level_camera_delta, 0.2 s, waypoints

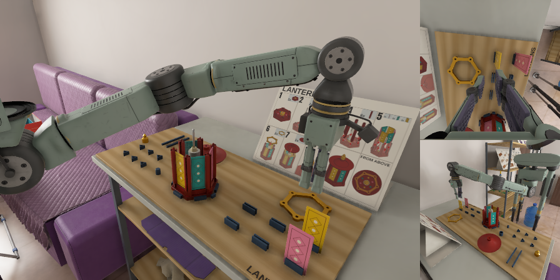R 222 304 446, -1 100 0, -63 -1 -77, 22. Base. Camera 480, 0 43 90, 100 0 0

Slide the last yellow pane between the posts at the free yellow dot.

R504517469500509499500 B500500500
